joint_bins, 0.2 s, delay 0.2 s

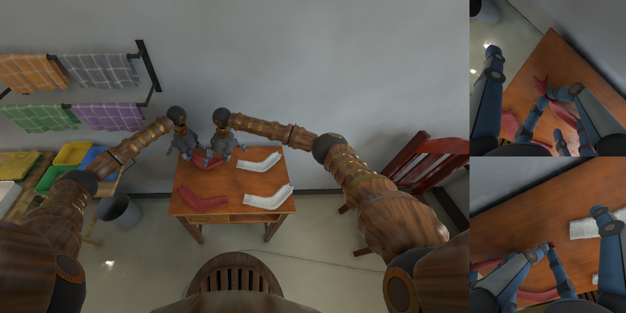R joints 16 61 -89 81 61 -87 -138, 669 45 61, 0 0 -100, -91 -40 0, 0, tips 0 -10 183, 115 0 177, 0 10 183, -115 0 177. L joints 48 55 -88 90 -125 92 37, 688 241 54, 0 1 -100, 100 -7 0, 1, tips 0 11 175, 122 0 175, 0 -9 173, -116 0 177. Torso joints 406. Base. Head 0 55. Camera 103 -8 862, 58 0 -81, 0 -100 0

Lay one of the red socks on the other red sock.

129 128 128 131 128 127 130 0 128 128 128 128 128 128 128 128 128 128 128 128 129 128 127 131 128 129 129 0 128 128 128 128 128 128 128 128 128 128 128 128 128 128 128 128 128 128
